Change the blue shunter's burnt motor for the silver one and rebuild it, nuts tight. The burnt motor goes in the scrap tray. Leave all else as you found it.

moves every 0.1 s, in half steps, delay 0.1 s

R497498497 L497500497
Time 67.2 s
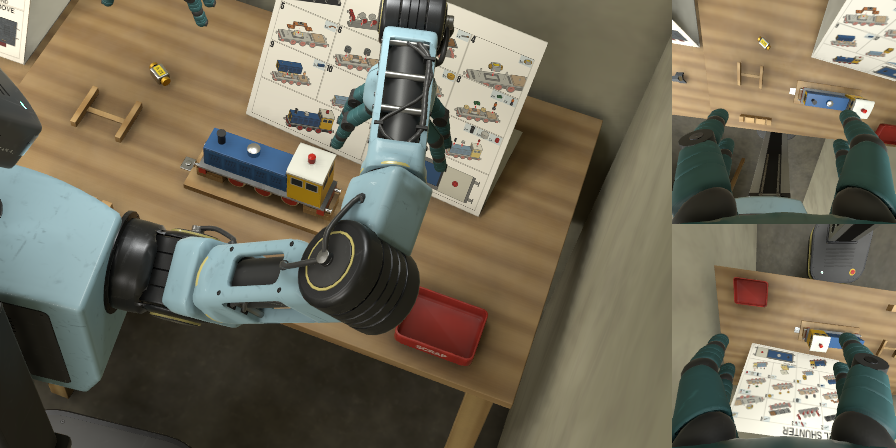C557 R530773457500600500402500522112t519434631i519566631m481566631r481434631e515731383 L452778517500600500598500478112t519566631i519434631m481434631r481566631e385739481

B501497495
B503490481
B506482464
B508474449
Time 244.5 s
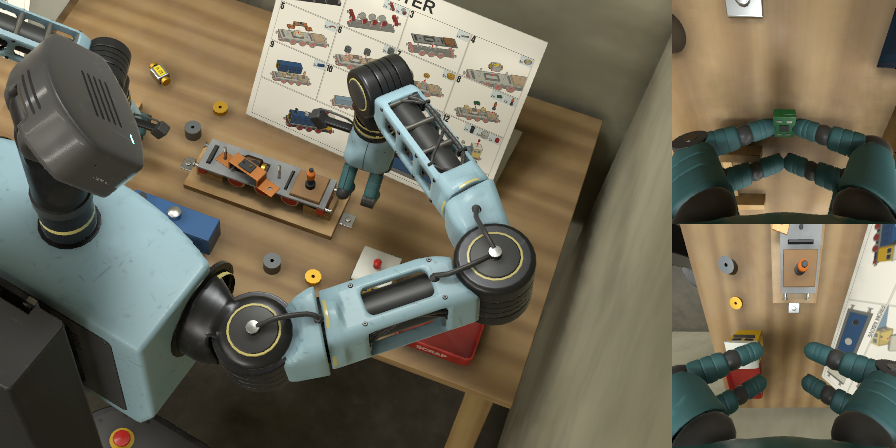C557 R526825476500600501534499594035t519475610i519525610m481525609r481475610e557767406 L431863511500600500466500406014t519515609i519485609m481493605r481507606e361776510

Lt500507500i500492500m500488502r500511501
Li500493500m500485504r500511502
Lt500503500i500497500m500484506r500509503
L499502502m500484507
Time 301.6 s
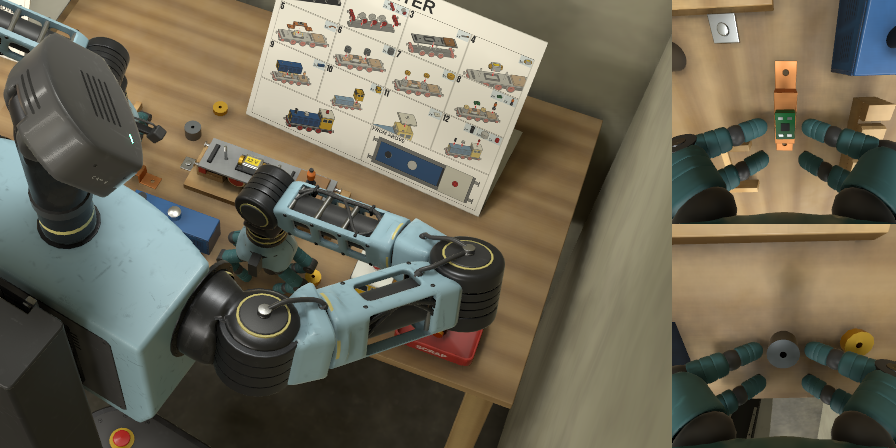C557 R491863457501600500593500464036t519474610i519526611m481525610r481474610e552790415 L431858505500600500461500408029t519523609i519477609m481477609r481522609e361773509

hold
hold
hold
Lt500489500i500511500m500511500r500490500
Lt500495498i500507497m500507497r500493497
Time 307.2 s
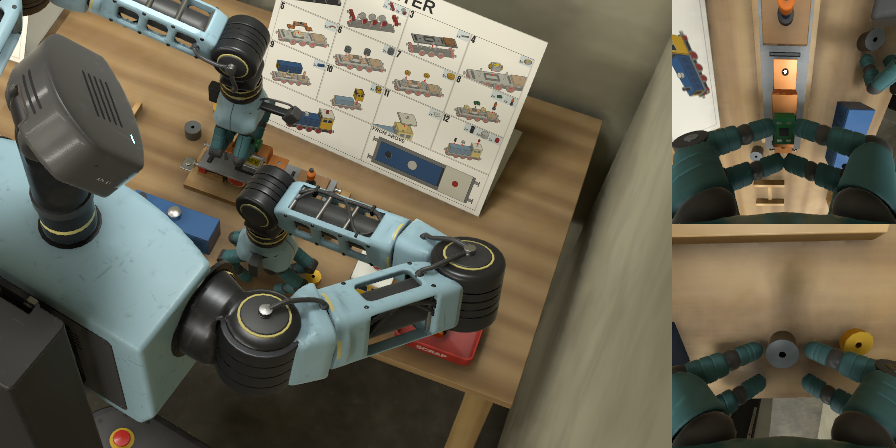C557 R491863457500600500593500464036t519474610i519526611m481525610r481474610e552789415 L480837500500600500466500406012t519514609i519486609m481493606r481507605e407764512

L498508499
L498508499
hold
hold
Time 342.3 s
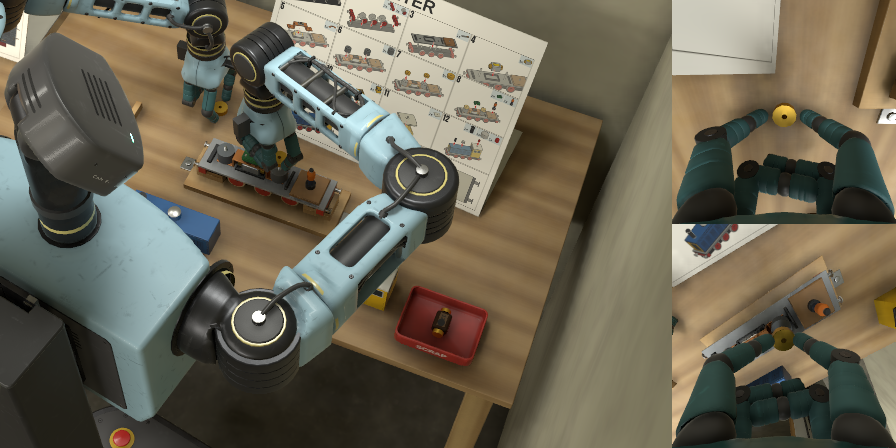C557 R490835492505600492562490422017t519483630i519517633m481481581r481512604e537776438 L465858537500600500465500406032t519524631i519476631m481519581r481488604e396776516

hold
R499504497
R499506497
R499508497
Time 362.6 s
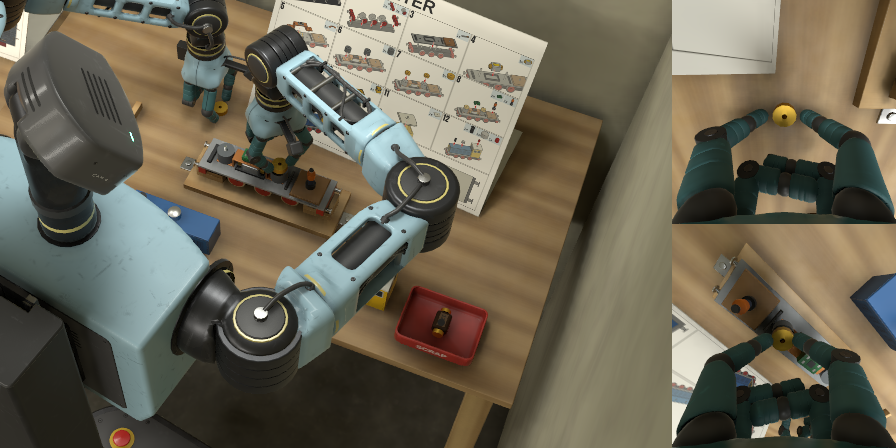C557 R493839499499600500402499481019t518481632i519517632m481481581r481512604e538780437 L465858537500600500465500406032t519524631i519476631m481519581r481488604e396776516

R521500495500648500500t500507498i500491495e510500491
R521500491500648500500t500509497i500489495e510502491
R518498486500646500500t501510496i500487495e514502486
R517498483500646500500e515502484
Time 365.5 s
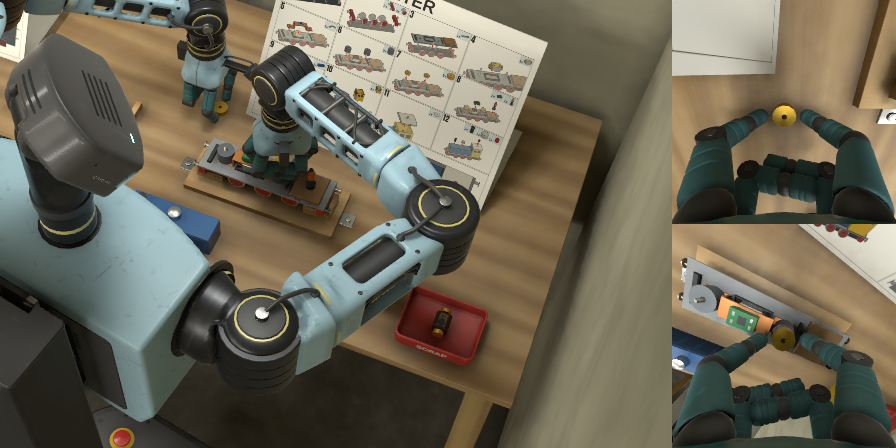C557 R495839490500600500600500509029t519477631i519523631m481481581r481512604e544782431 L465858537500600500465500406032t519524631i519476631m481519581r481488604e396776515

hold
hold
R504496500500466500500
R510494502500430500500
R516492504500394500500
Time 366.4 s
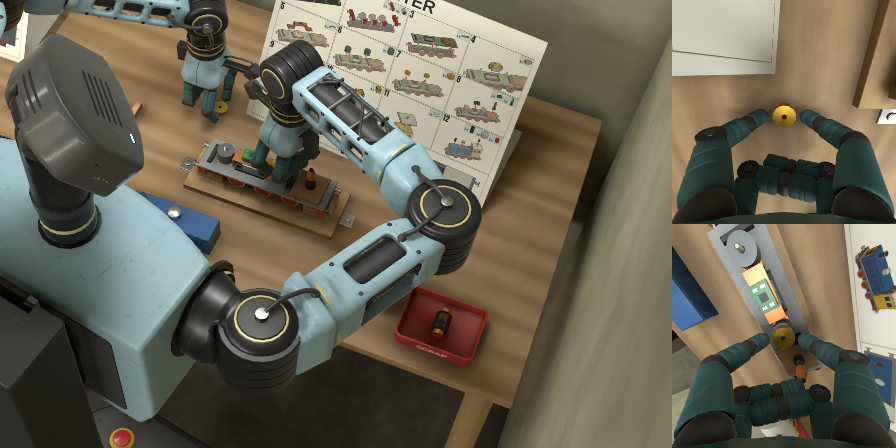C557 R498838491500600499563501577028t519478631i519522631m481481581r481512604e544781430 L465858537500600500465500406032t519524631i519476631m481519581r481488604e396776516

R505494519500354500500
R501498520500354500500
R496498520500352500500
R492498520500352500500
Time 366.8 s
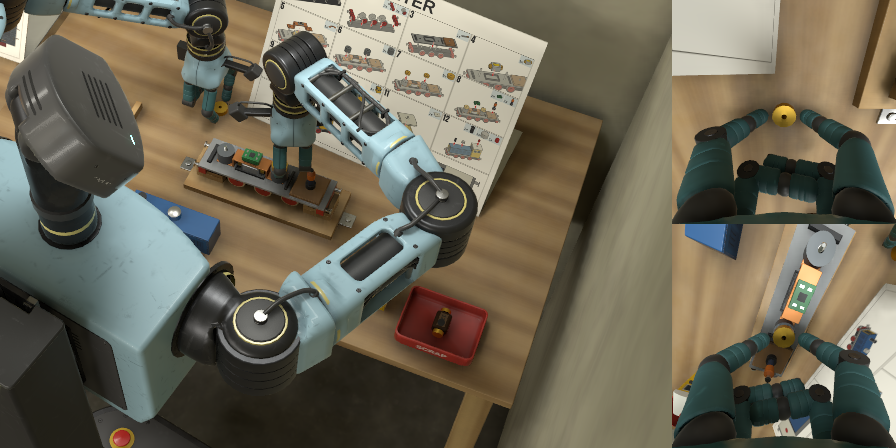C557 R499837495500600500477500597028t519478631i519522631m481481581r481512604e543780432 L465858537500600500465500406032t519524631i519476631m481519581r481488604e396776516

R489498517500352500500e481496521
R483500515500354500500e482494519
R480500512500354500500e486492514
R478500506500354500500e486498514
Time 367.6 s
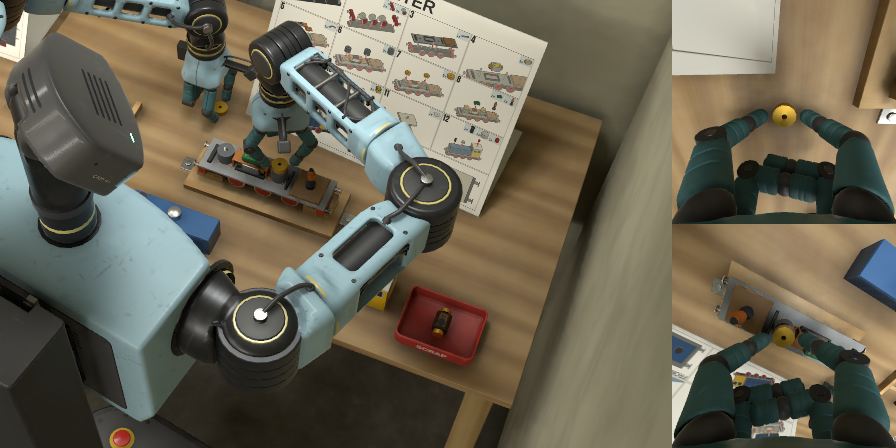C557 R493837499500600500402500479028t519478631i519522631m481481581r481512604e539779436 L465858537500600500465500406032t519524631i519476631m481519581r481488604e396776515

R481500484500354500500e496496505
R484502481500354500500
R487504478500352500500
R492506476500352500500
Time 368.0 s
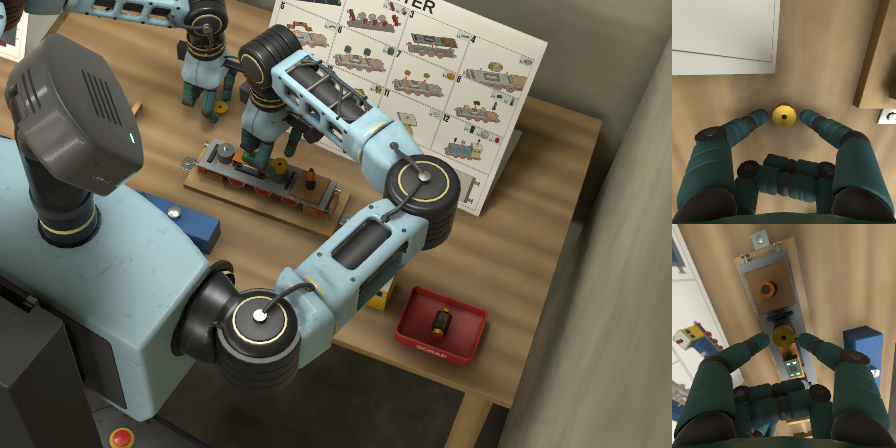C557 R490838496500600500458500409028t519478631i519522631m481481581r481512604e538779437 L465858537500600500465500406032t519524631i519476631m481519581r481488604e396776515

R497508475500354500500
R502508477500366500500e511502489
R504508480500382500500e511496489
R504506484500418500500
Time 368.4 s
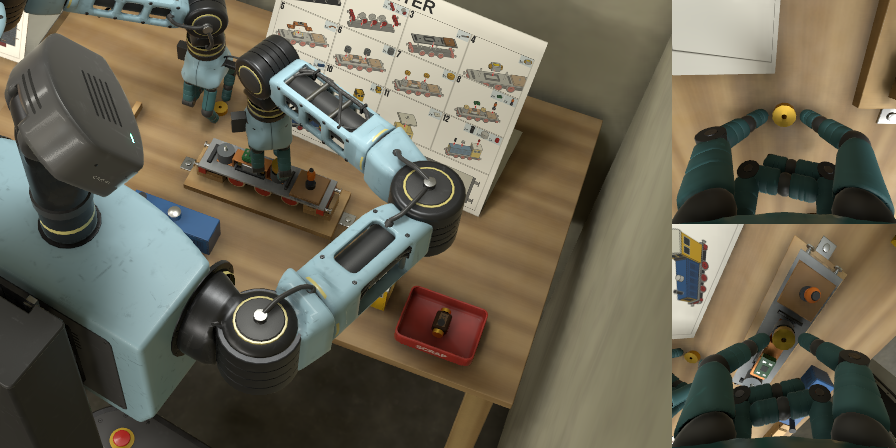C557 R490839493500600500533500406028t519478631i519522631m481481581r481512604e540779435 L465858537500600500465500406032t519524631i519476631m481519581r481488604e396776516

hold
hold
hold
hold
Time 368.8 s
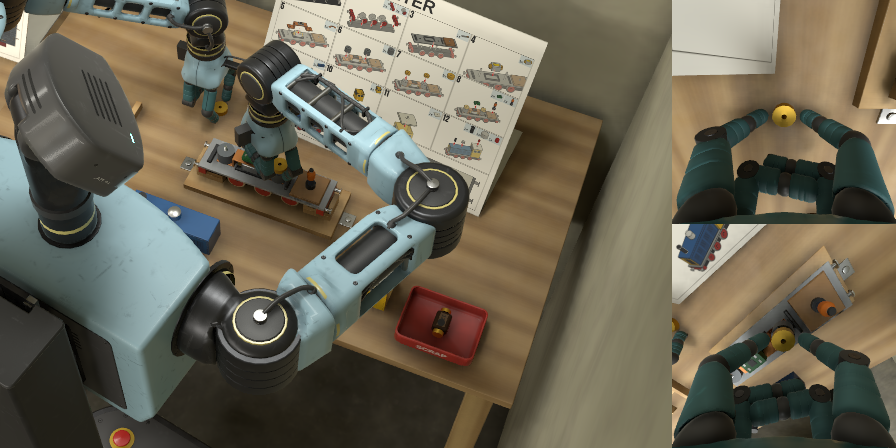C557 R490839492500600500551500414028t519478631i519522631m481481581r481512604e541779434 L465858537500600500465500406032t519524631i519476631m481519581r481488604e396776515

hold
Rt499506501i500491500
hold
hold
Rt500505499i500492498
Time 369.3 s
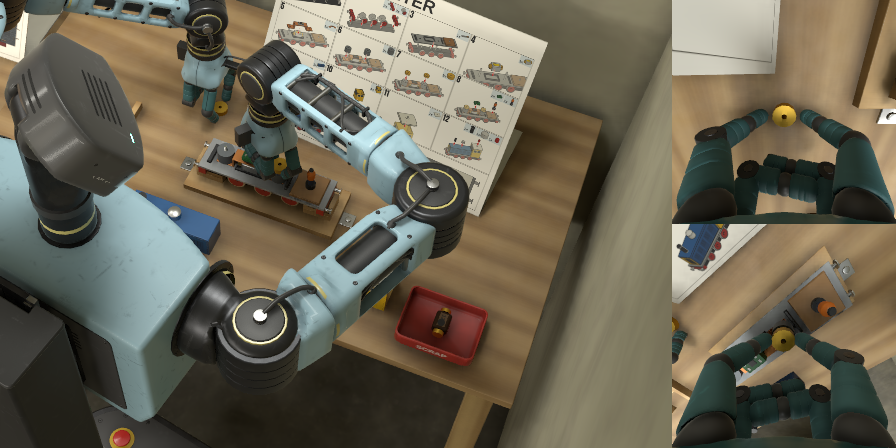C557 R490839492500600500551500414020t518481631i519518632m481481581r481512604e541779434 L465858537500600500465500406032t519524631i519476631m481519581r481488604e396776515

Rt500507498i500488497
Rt500509496i500485495
Rt500511496i500482494
Rt500512495i500482493
Rt501514495
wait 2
R497498503500534500500
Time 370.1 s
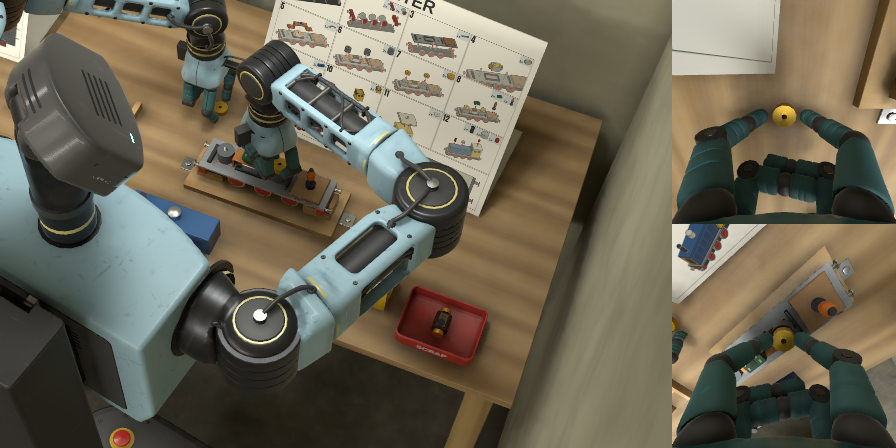C557 R490839492500600500551500414019t519482631i519517632m481481581r481512604e541779434 L465858537500600500465500406032t519524631i519476631m481519581r481488604e396776516

R494498509500570500500
R496498516502606501500
R497498518502628501500
R501498520502640501500e489500511
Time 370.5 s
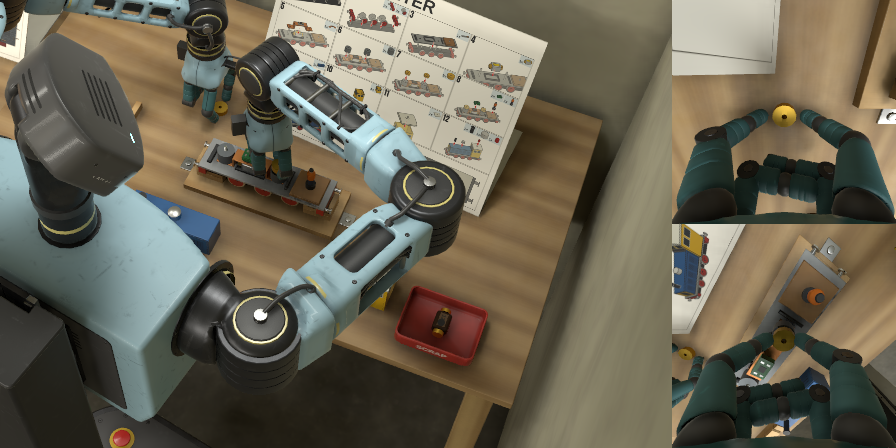C557 R490839494500600500505500400019t519482631i519518632m481481581r481512604e539780436 L465858537500600500465500406032t519524631i519476631m481519581r481488604e396776516

R505498519500644500500
R510498519500646500500
R513498516501646498500
R517498511501648498500
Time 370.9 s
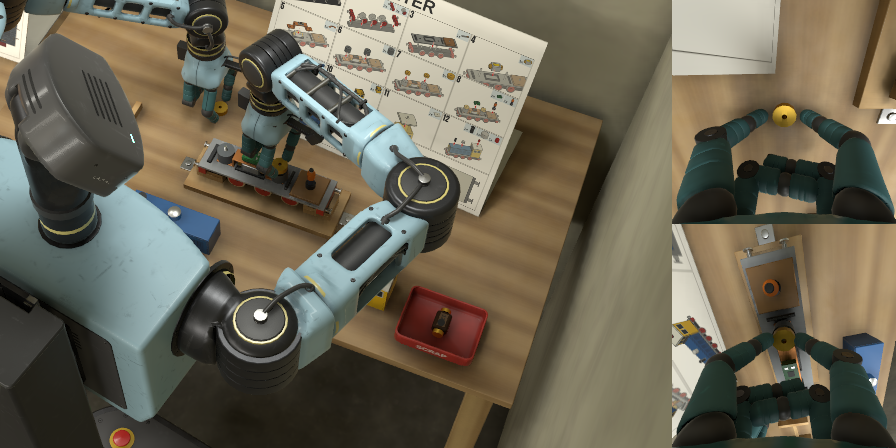C557 R491839497500600500439499421019t519482631i519518632m481481581r481512604e538780437 L465858537500600500465500406032t519524631i519476631m481519581r481488604e396776516

R520498508501648498500e500500500
R522498504502648501500e503502497
R522498500502646501500e507500494
R522498494500646500500e511500489
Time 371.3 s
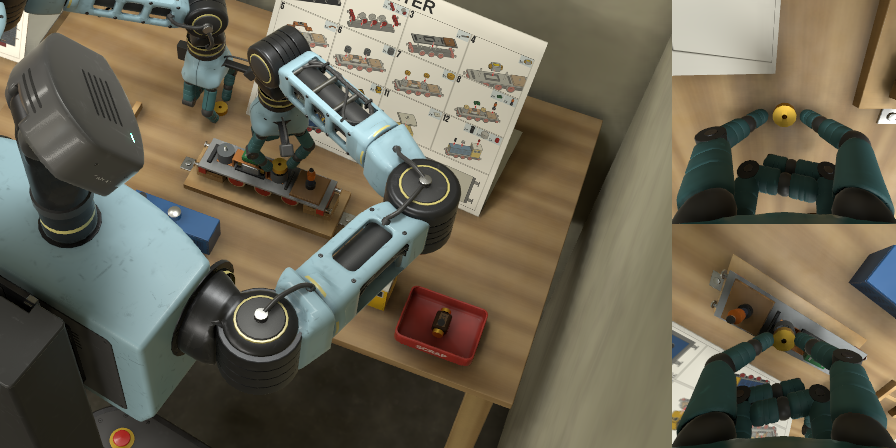C557 R494839499500600500400500502019t519482631i519518632m481481581r481512604e539780436 L465858537500600500465500406032t519524631i519476631m481519581r481488604e396776515

R521498489500646500500
R518498486500648500500
R515498482500648500500
R512498479500648500500
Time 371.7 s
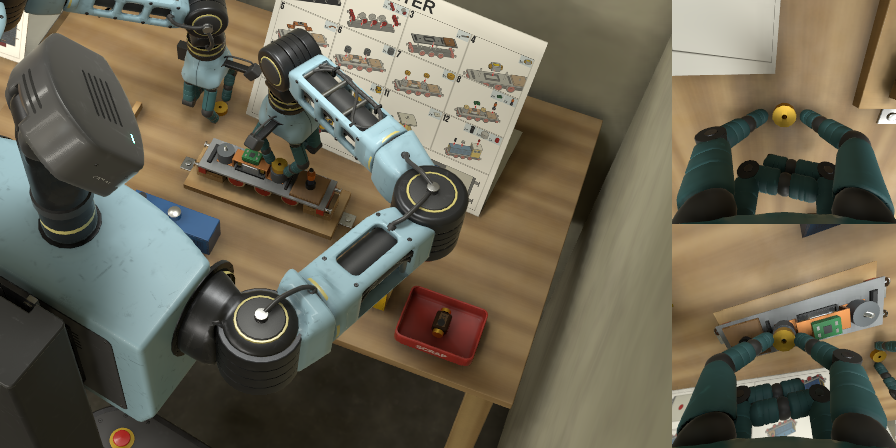C557 R497839498500600500426500568019t519482631i519518632m481481581r481512604e541781435 L465858537500600500465500406032t519524631i519476631m481519581r481488604e396776516

R509498478500648500500e511502487
R503498475500648500500e512502485
R499498476500646500500e509504488
R494498476500646500500e509506488
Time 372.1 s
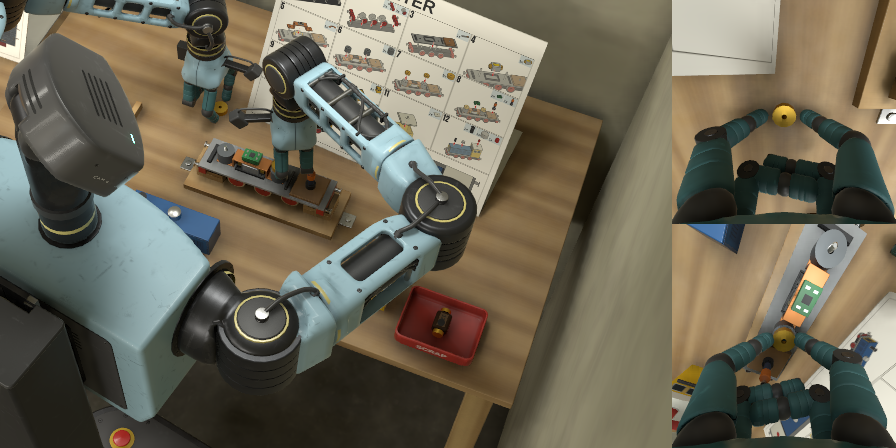C557 R499839494500600500510500600019t519482631i519518632m481481581r481512604e543782431 L465858537500600500465500406032t519524631i519476631m481519581r481488604e396776516

R490498477500648500500e505508493
R486498480499648502500e505506493
R483498483499646502500e501506498
R482498486500636500500
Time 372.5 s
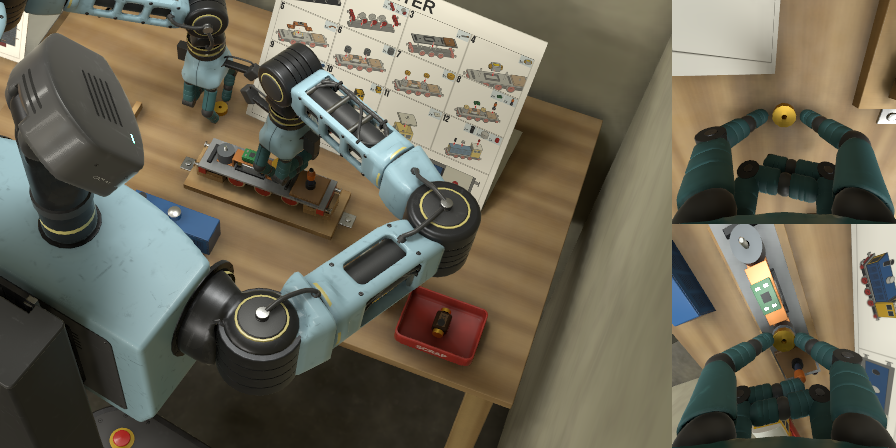C557 R497840491500600500580500560019t519482631i519518632m481481581r481512604e544783430 L465858537500600500465500406032t519524631i519476631m481519581r481488604e396776515

R482498491500620500500
R487498495500582500500
hold
R497498497502518501500
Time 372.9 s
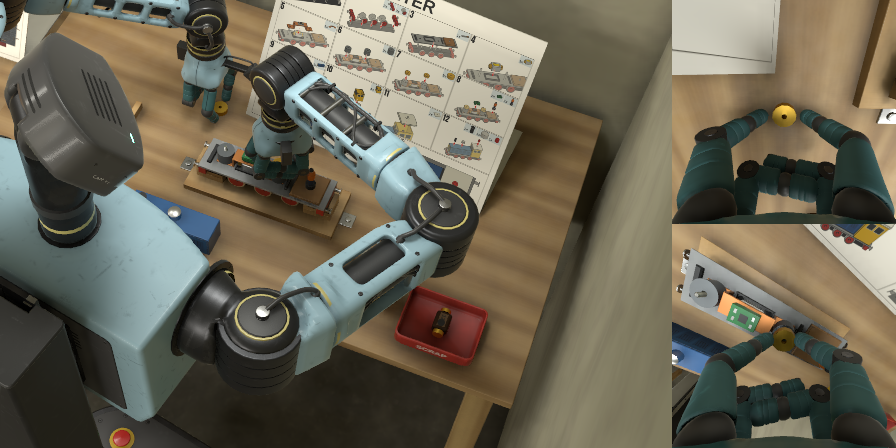C557 R495840490500600500599500514019t519482631i519518632m481481581r481512604e544784431 L465858537500600500465500406032t519524631i519476631m481519581r481488604e396776515

hold
hold
hold
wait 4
R499496497
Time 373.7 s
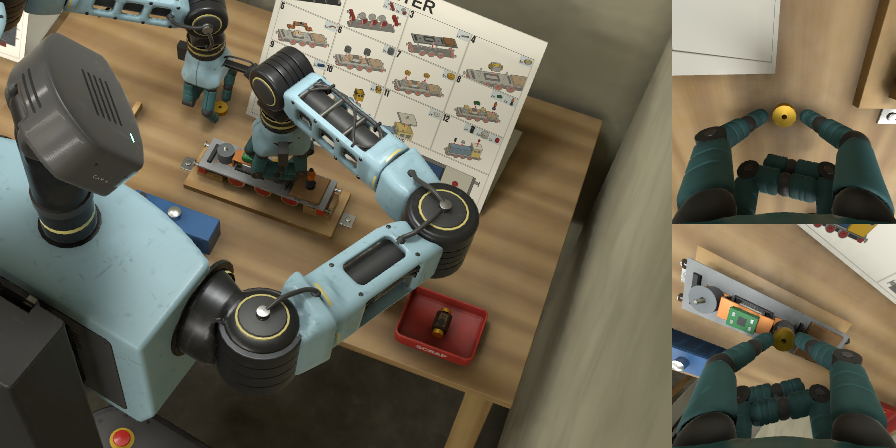C557 R495839490500600500600500509019t519483631i519518632m481481581r481512604e544784430 L465858537500600500465500406032t519524631i519476631m481519581r481488604e396776515

R499496497500500500500
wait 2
Rt500492500i500505500
Rt500488500i500508500
Rt500485499i500509500
Rt500495500i500505500
Rt500504500i500499499
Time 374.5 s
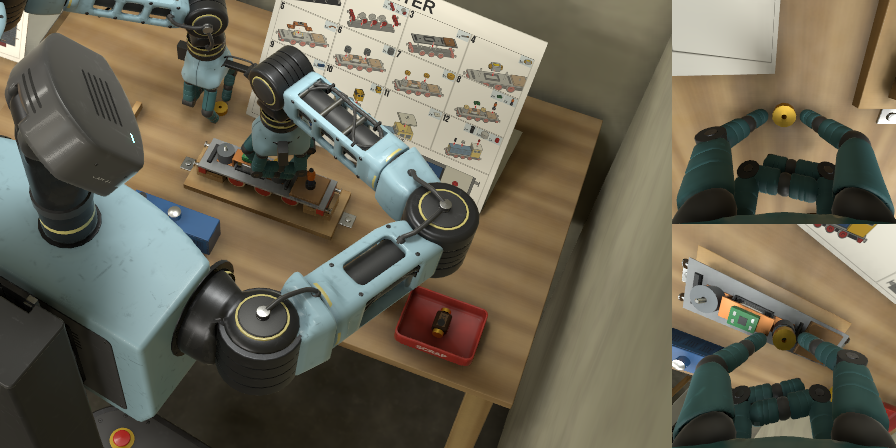C557 R495839490500600500600500509037t519472630i519525632m481481581r481512604e544784431 L465858537500600500465500406032t519524631i519476631m481519581r481488604e396776515

Rt499509501i500496500
Ri500496500
Ri500498499
hold
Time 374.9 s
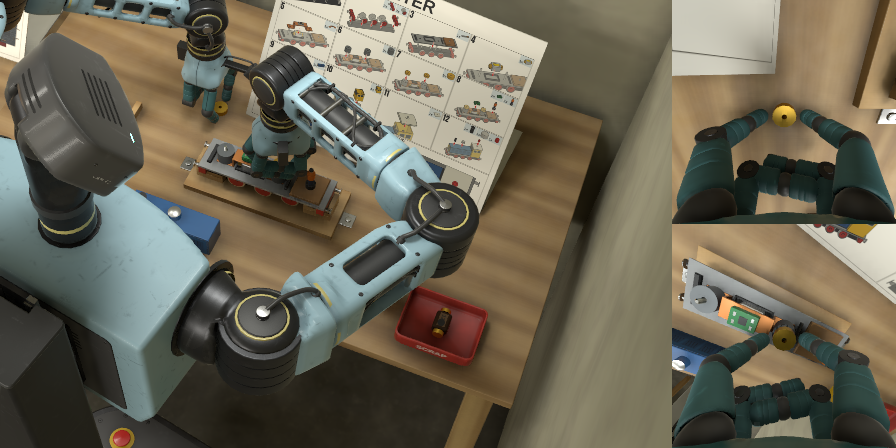C557 R495839490500600500600500509026t519480631i519522632m481481581r481512604e544784431 L465858537500600500465500406032t519524631i519476631m481519581r481488604e396776515

hold
R505496498500466500500
R511494500500430500500i500501500
R516490504500392500500e503488499
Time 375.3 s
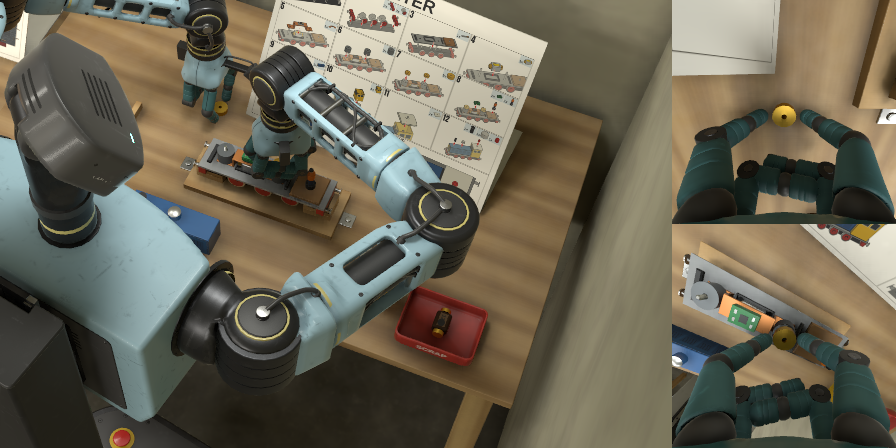C557 R495839490500600500597500524025t518480631i519522631m481481581r481512604e544784430 L465858537500600500465500406032t519524631i519476631m481519581r481488604e396776515

R519488507500372500500e502482501
R519488512500360500500
R516490515500354500500
R510494519500352500500
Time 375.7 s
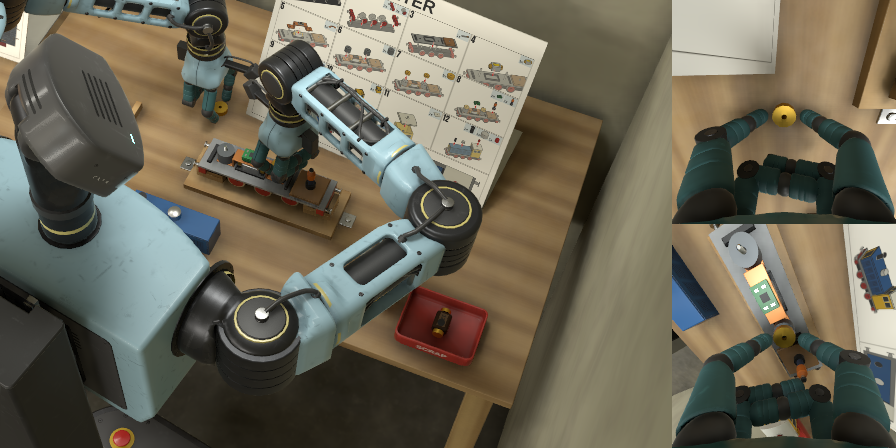C557 R498837492500600500555500584026t518480631i519523631m481481581r481512604e544781430 L465858537500600500465500406032t519524631i519476631m481519581r481488604e396776516

R505498519500352500500
R500498522500352500500e488492515
R496500520500352500500
R492498520501352498500
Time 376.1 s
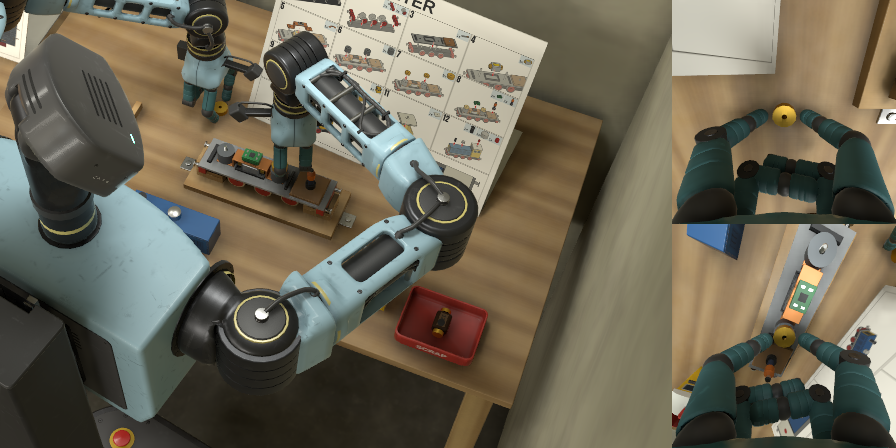C557 R499837495499600500486500599026t518480631i519523631m481481581r481512604e543781432 L465858537500600500465500406032t519524631i519476631m481519581r481488604e396776516

R487500516501352498500
R483498515500352500500
R481500510500352500500e485494516
R478500506500352500500
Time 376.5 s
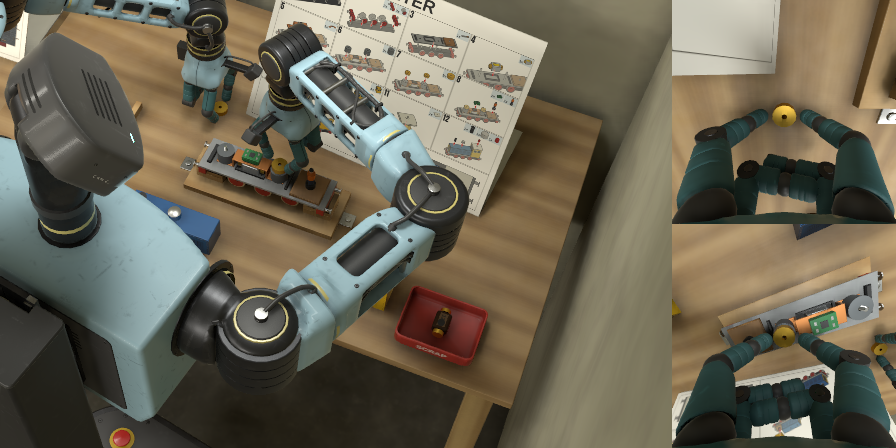C557 R496837498500600499412500547026t518480631i519523631m481481581r481512604e540780435 L465858537500600500465500406032t519524631i519476631m481519581r481488604e396776515

R478500502500354500500
R477500498500352500500
R477502493500352500500
R479506488500352500500e497498503
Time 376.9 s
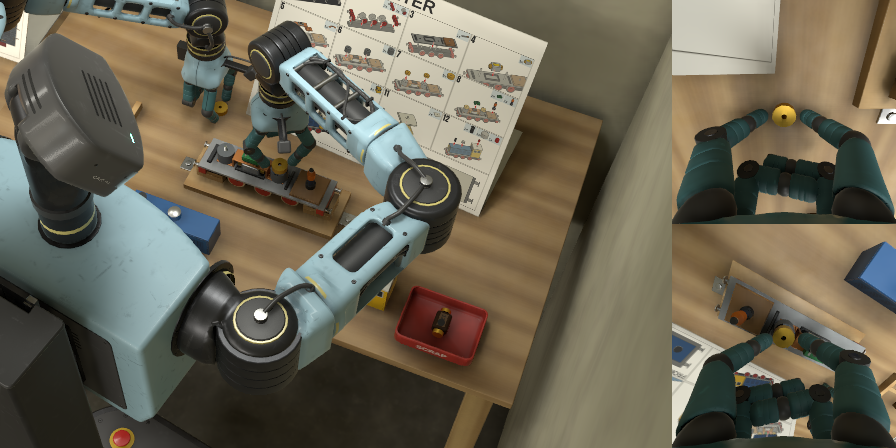C557 R493837499500600500406500467026t518480631i519523631m481481581r481512604e538780437 L465858537500600500465500406032t519524631i519476631m481519581r481488604e396776515

R481508484500354500500e500496500
R486510482500364500500e500500500
R489508483500382500500e504504495
R494506487500418500500e504504495
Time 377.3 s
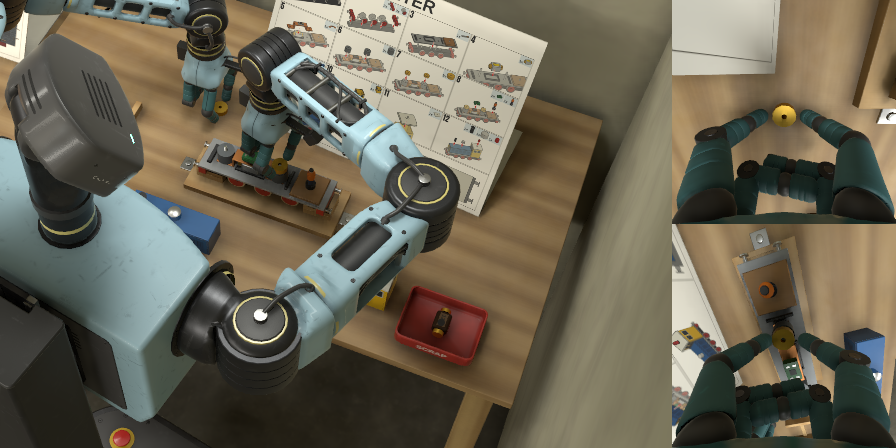C557 R490839496500600500455500411026t518480631i519523631m481481581r481512604e538780437 L465858537500600500465500406032t519524631i519476631m481519581r481488604e396776515

Re500502500
hold
R499500497
hold
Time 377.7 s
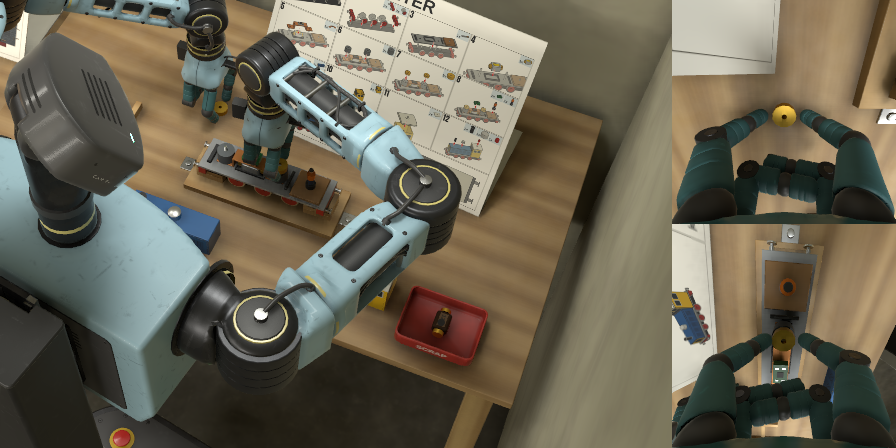C557 R490839496500600500473500404026t518480631i519523631m481481581r481512604e539780436 L465858537500600500465500406032t519524631i519476631m481519581r481488604e396776515

hold
Rt500504500i500491500
Rt500503500
Rt500504500
Rt500504499i500493500
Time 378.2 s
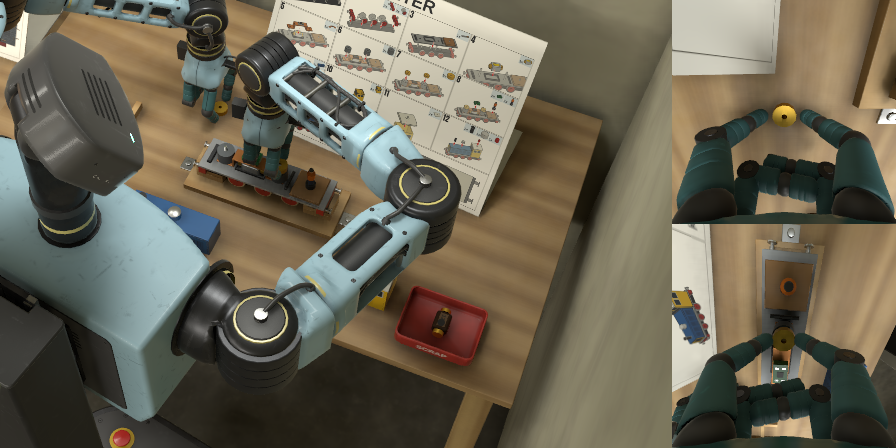C557 R490839495500600500473500404020t518482632i519518632m481481581r481512604e539780437 L465858537500600500465500406032t519524631i519476631m481519581r481488604e396776515

Rt500506498i500490498
Rt501507497i500486497
Rt501508496i500484494
Rt500509496i500482493
Rt500510496
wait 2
R503498503502534501500
R505498509502570501500
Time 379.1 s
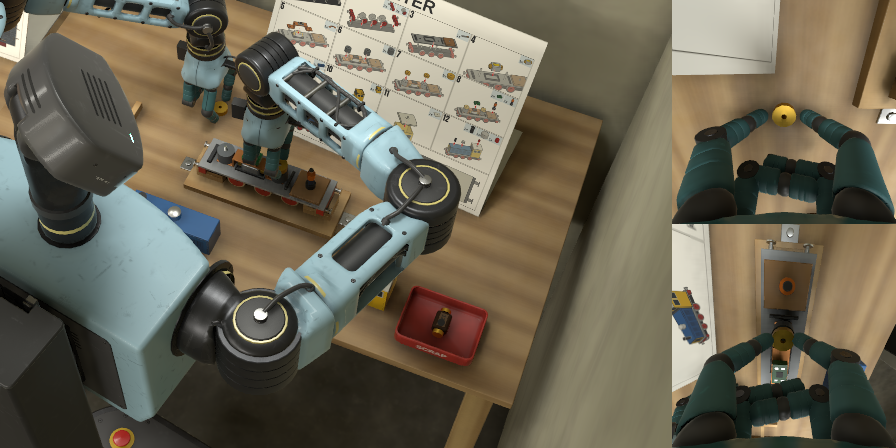C557 R490839496500600500470500405018t519482631i519516632m481481581r481512604e539780437 L465858537500600500465500406032t519524631i519476631m481519581r481488604e396776515

R510498513500606500500e497500503
R514498514500628500500e497500503
R516498513500640500500e497502503
R520498510502644501500e500506500
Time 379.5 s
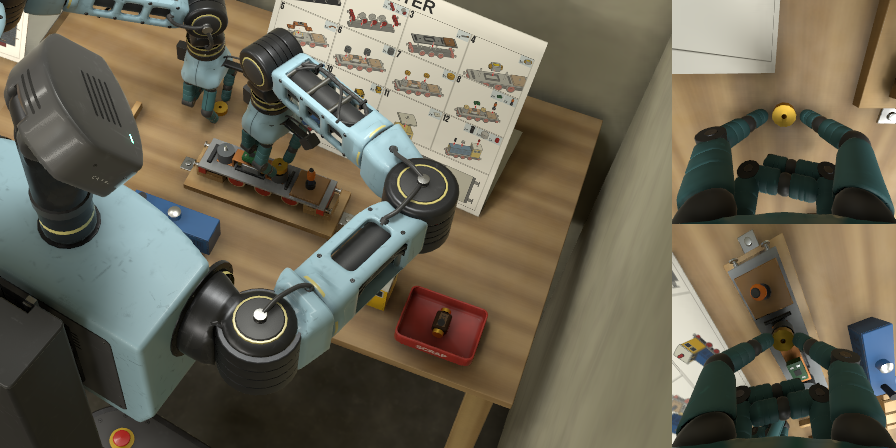C557 R491839498500600500424500435018t519482631i519516632m481481581r481512604e538780437 L464858537500600500465500406032t519524631i519476631m481519581r481488604e396776515

R524498505502646501500e507504492
R524498499500648500500e507502494
R524498494500648500500e511502489
R523500490500648500500e511506489
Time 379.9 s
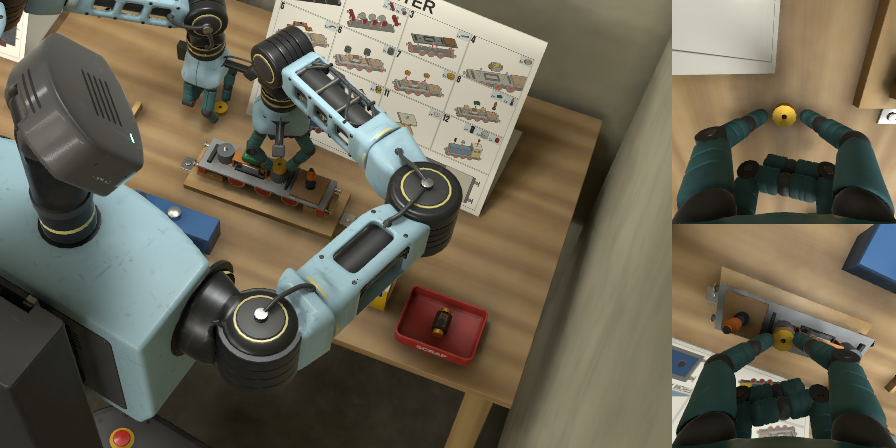C557 R495839499499600500402499521018t519482631i519516632m481481581r481512604e539781436 L465858537500600500465500406032t519524631i519476631m481519581r481488604e396776516

R521500485500648500500e515504484
R518498481500648500500
R513498477498648499500
R509498476498646499500
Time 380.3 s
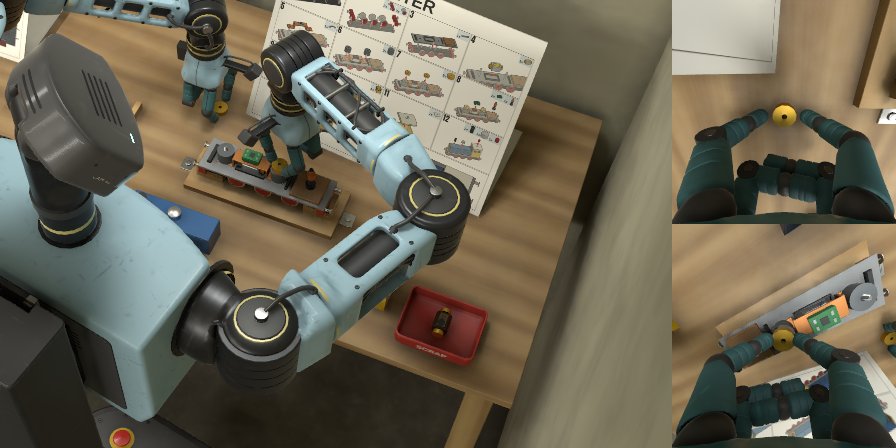C557 R498840497500600500450499587018t519482631i519516632m481481581r481512604e542782433 L465858537500600500465500406032t519524631i519476631m481519581r481488604e396776516

R504498474500646500500
R499498474500648500500e509506488
R495498474499648502500e509504488
R490498477499648502500e505502493
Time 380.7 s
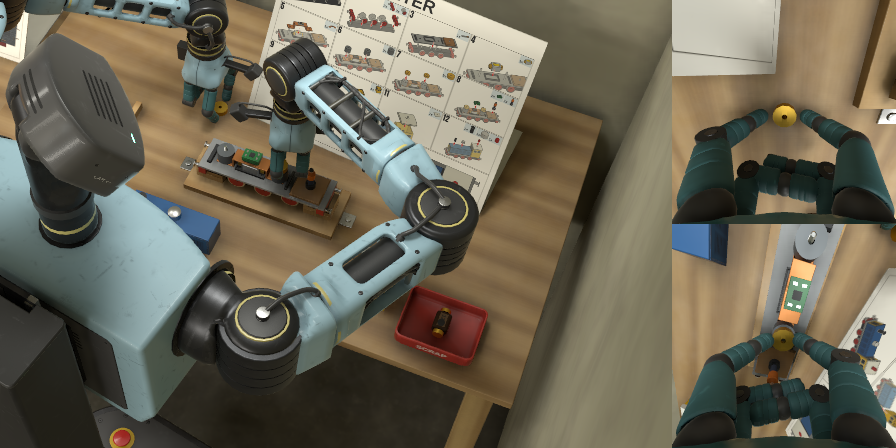C557 R499840493500600501530500595018t519482631i519516632m481481581r481512604e544783431 L465858537500600500465500406032t519524631i519476631m481519581r481488604e396776516

R485498479499648502500e501506498
R481498482500646500500e501506498
R480498486500636500500e497508503
R480498490499620502500e497506503
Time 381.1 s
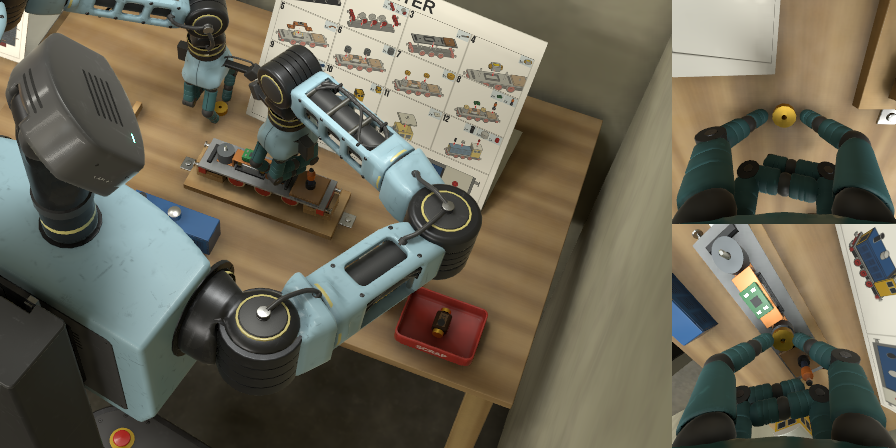C557 R496840490500600501590500544018t519482631i519516632m481481581r481512604e544784430 L465858537500600500465500406032t519524631i519476631m481519581r481488604e396776515

R485498494499582502500e497506503
hold
R495498496500518500500
hold
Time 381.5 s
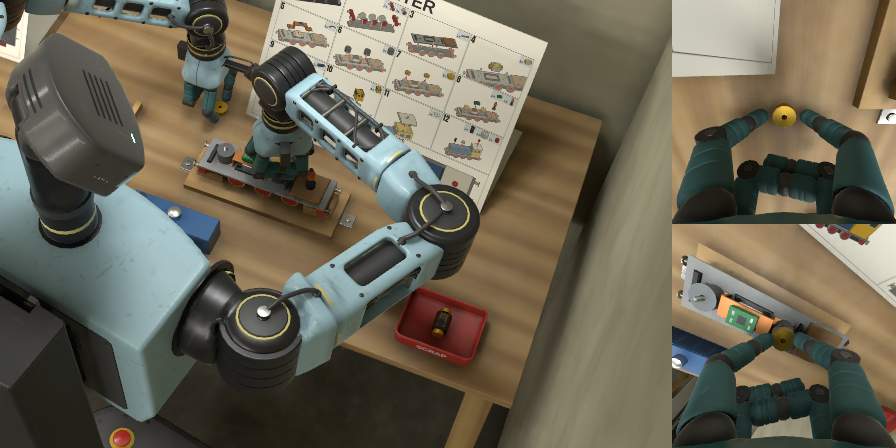C557 R495840490500600500600500510018t519482631i519516632m481481581r481512604e544784430 L465858537500600500465500406032t519524631i519476631m481519581r481488604e396776515

hold
R499498497
Rt500492500i500507500
Rt500488500i500511500
Rt500486499i500511499
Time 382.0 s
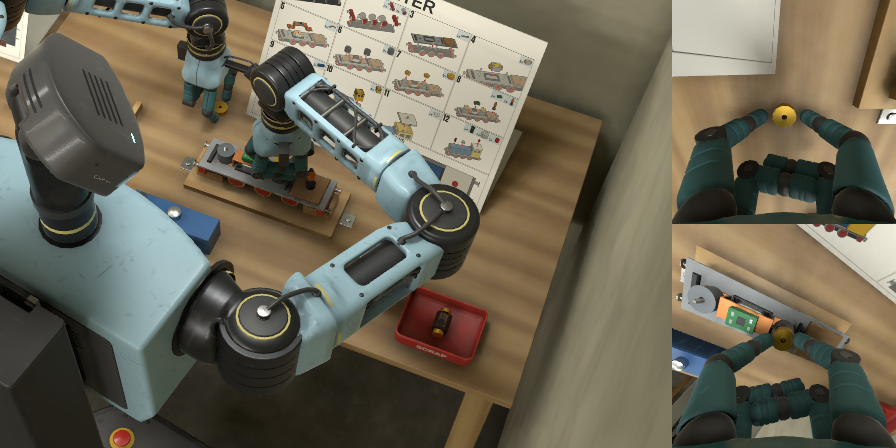C557 R495840490500600500600500509023t519479631i519518632m481481581r481512604e544784430 L465858537500600500465500406032t519524631i519476631m481519581r481488604e396776515

Rt500496500
Rt500504500i500500499
Rt500509501i500496500
hold
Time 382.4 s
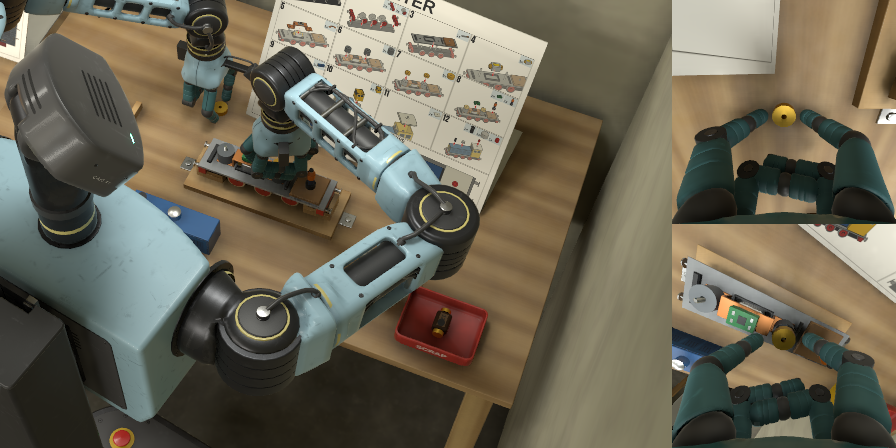C557 R495839490500600500600500509038t519472630i519527632m481481581r481512604e544784430 L465858537500600500465500406032t519524631i519476631m481519581r481488604e396776515

Ri500497500
hold
hold
R504496500500466500500
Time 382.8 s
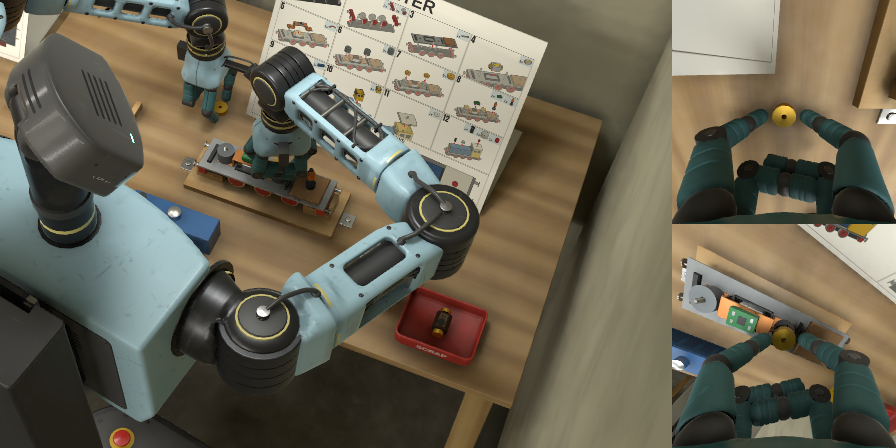C557 R495839490500600500600500509027t519480631i519523632m481481581r481512604e544784430 L465858537500600500465500406032t519524631i519476631m481519581r481488604e396776515

R510492502500432500500
R516490504500398500500
R517488507500378500500
R515490510500366500500e499488504
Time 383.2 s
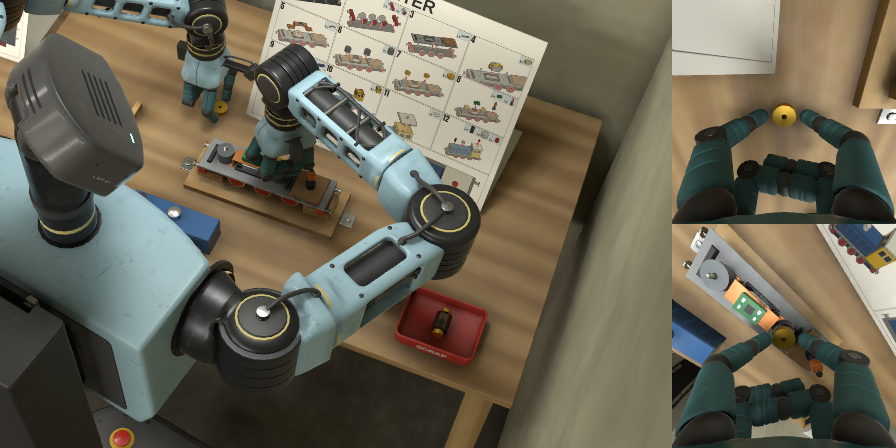C557 R496838490500600500589500546027t519480631i519523632m481481581r481512604e544784430 L465858537500600500465500406032t519524631i519476631m481519581r481488604e396776515

R514494514500362500500e494488509
R511496517500360500500e494486509
R505496519500360500500
R503496520500360500500
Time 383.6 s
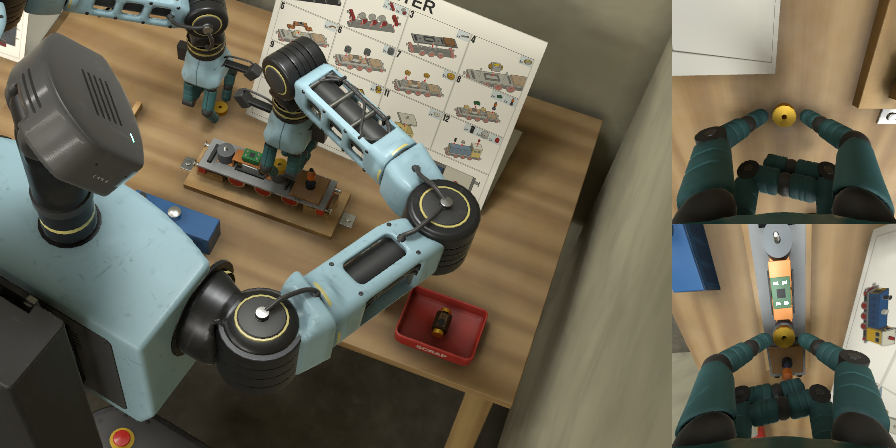C557 R499838493499600500532501595027t519480631i519523632m481481581r481512604e544782431 L465858537500600500465500406032t519524631i519476631m481519581r481488604e396776515

R498496521500358500500
R495496519502358501500
R489496517502358501500e485496518
R486498514502360501500e485494518
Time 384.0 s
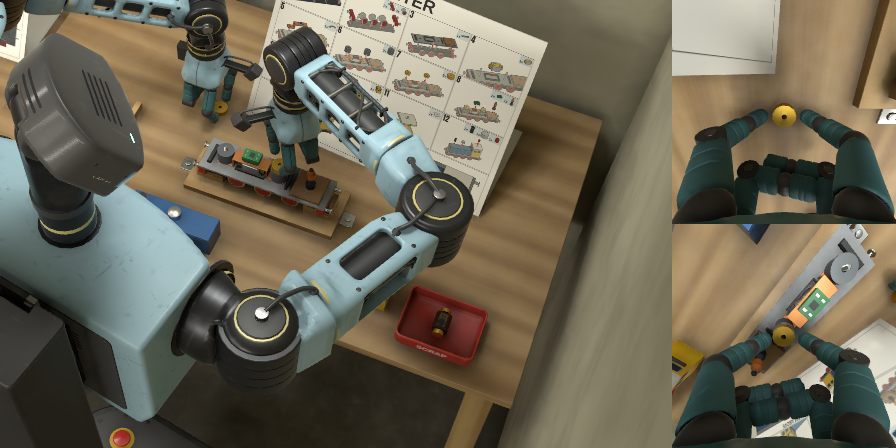C557 R498837497499600499446500584027t519480631i519523632m481481581r481512604e541781433 L465858537500600500465500406032t519524631i519476631m481519581r481488604e396776515

R482498512503360499500e485490518
R479500509500360500500
R479502505500360500500
R480504501500370500500
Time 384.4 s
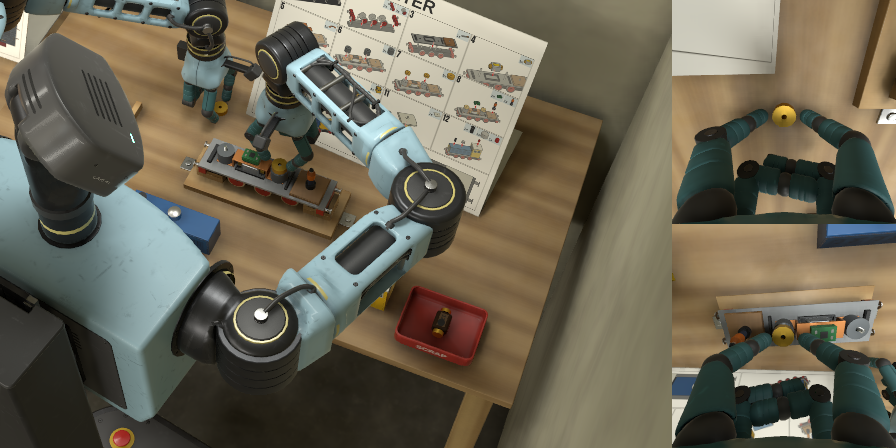C557 R495837499500600499402500522027t519480631i519523632m481481581r481512604e539780436 L465858537500600500465500406032t519524631i519476631m481519581r481488604e396776516

R482506497502386501500
R488510497502422501500
R493512497
R497510497500482500500
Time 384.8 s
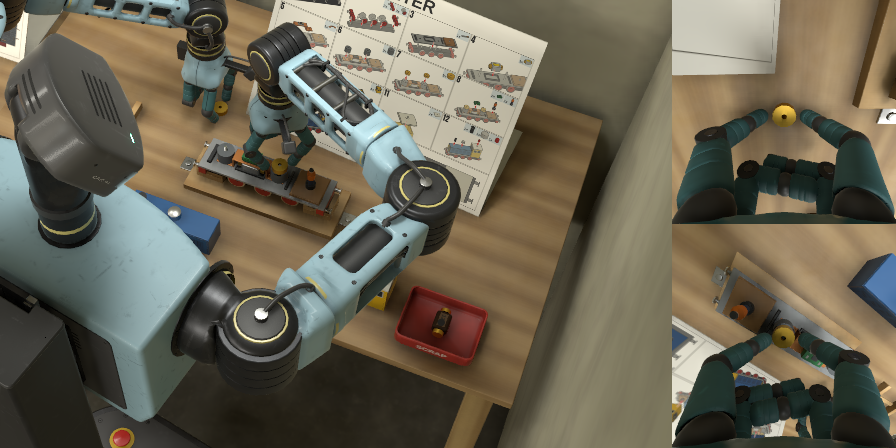C557 R493839499499600500404499472027t519480631i519523632m481481581r481512604e538781437 L465858537500600500465500406032t519524631i519476631m481519581r481488604e396776515

hold
hold
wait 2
Rt500504500i500491499
hold
